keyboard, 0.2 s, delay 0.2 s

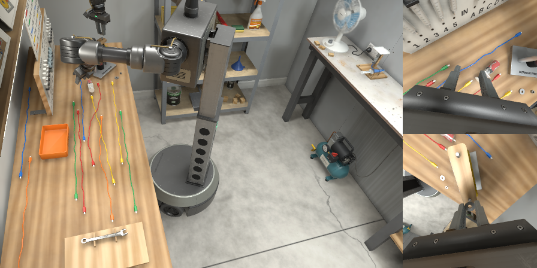R -479 959 1653, -1 100 0, -92 -1 39, 23. L -535 1076 1340, -41 88 22, 47 0 88, 43. Base. Camera 2050, 9 73 68, 99 -12 0

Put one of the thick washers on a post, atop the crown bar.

R> d1 f10 x8
